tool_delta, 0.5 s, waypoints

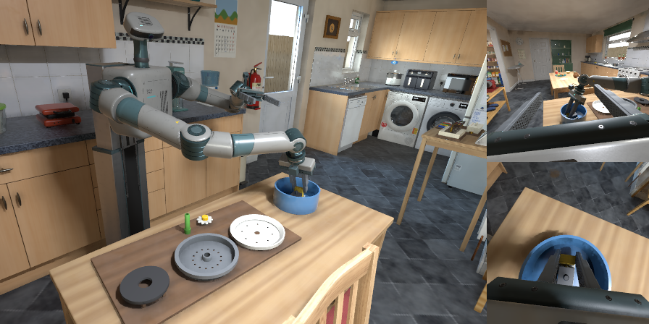R 265 533 1053, 27 90 36, 86 -5 -51, 36. L 116 234 1299, 50 7 -86, -85 -13 -51, 128. Base. Camera 583, 2 38 93, 100 -6 0

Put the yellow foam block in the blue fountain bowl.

R493502508506507503464 L500500500500500500500 B500500500
